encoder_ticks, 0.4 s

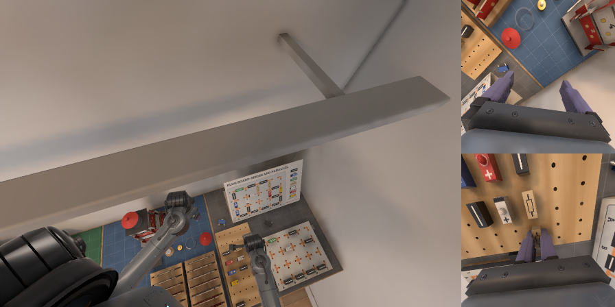R joints -4 5 -42 74 -4 -68 86, 279 -35 34, 0 0 -100, 64 77 0, 16. L joints -30 0 -3 118 42 -88 -40, 240 280 188, 0 0 -100, 0 100 0, 94. Torso joints 787. Base. Camera 216 35 1021, 42 26 -87, 54 -84 0
2007,2107,1565,2891,2004,1278,3025,16,1708,2048,2014,3394,2531,1046,1595,94,787,0,0,2048

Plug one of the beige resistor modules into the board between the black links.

2002,2111,1568,2911,2004,1264,3025,0,1708,2048,2014,3394,2531,1046,1595,94,787,0,0,2048
